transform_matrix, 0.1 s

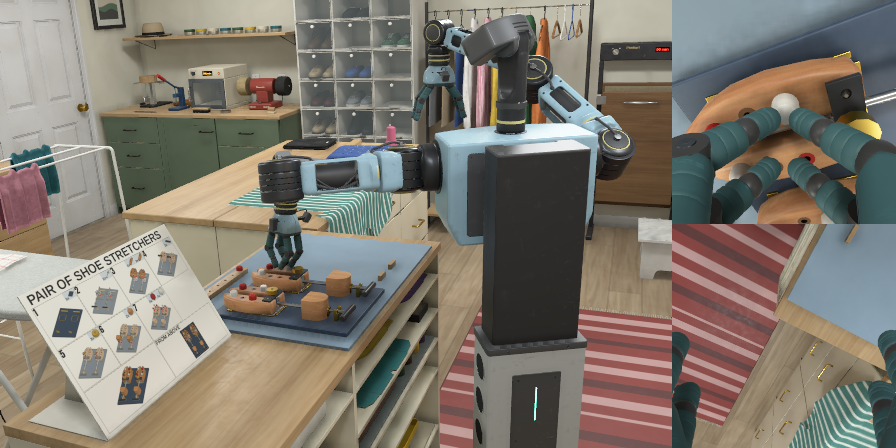R 463 58 1296, 1 1 -100, 0 100 1, 112, tips 19 -66 131, 19 66 131, -19 66 131, -19 -66 131. L 266 520 965, -9 11 -99, -75 -66 -1, 4, tips 18 11 131, 19 -10 131, -19 -10 131, -19 10 131. Base. Camera -1408 498 1605, 95 -7 -31, -9 -99 -5
right matrix: -1.000 0.000 0.013 0.463 0.000 1.000 0.010 0.058 -0.013 0.010 -1.000 1.296; gripper: 0.112; thumb: 0.019 -0.066 0.131; index: 0.019 0.066 0.131; middle: -0.019 0.066 0.131; ring: -0.019 -0.066 0.131
left matrix: 0.659 -0.747 -0.088 0.266 -0.739 -0.665 0.108 0.520 -0.139 -0.006 -0.990 0.965; gripper: 0.004; thumb: 0.018 0.011 0.131; index: 0.019 -0.010 0.131; middle: -0.019 -0.010 0.131; ring: -0.019 0.010 0.131
base: 0.000 0.000 0.000

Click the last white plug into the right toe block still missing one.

right matrix: -1.000 0.000 0.014 0.463 0.000 1.000 0.010 0.057 -0.014 0.010 -1.000 1.296
left matrix: 0.659 -0.747 -0.089 0.265 -0.739 -0.665 0.108 0.519 -0.140 -0.005 -0.990 0.953; gripper: 0.006; thumb: 0.019 0.012 0.131; index: 0.019 -0.011 0.131; ring: -0.019 0.011 0.131
